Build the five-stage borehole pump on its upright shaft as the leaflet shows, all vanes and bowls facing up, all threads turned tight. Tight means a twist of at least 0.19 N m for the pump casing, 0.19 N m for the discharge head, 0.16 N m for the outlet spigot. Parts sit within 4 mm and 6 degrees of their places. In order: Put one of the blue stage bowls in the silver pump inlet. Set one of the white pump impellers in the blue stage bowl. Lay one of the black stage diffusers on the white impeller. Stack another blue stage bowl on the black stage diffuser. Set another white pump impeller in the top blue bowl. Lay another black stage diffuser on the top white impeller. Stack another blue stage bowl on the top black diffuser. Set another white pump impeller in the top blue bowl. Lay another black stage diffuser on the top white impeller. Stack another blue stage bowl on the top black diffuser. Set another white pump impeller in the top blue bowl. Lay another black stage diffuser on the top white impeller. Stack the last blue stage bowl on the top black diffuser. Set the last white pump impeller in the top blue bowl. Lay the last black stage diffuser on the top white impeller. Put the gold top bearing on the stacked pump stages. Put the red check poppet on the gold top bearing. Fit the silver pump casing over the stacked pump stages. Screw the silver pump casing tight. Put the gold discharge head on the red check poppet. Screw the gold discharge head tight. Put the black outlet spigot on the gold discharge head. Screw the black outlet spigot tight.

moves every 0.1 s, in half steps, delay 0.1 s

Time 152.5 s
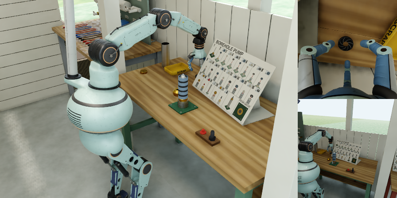C529 R572709714500600500482500598071t500457646i538522647m462522646e509608667

R502538497t500505500i496497500m504498500
R500530500t500505500i496497500m504498500
R500518500t500505500i495498500m504498500
R500510500t500504500i495498500m504498500
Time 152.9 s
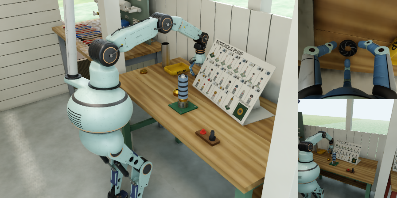C529 R573717713500600500482500598061t500463646i534519647m466519647e510614667

Rt500504500i495498500m504498500
Rt500504500m504498500
Rt500504500i496498500m504498500
Rt500504500i496498500m504498500
